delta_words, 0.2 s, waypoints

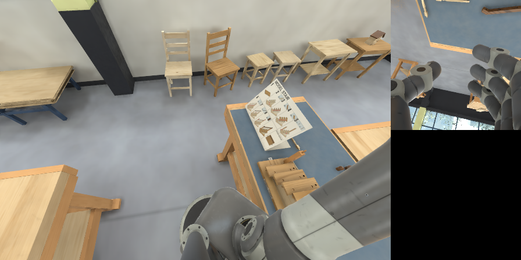R 685 431 73, -8 80 -59, 98 18 11, 42, tips 0 -34 176, 30 31 178, 0 31 178, -30 31 178. Base. Camera 867, 0 84 54, 100 0 0

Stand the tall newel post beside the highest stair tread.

R right 20 down 30 tipaway 5 cw 13 tipright 6 close 1t500500500i500500500m500500500r500499500 B501500500
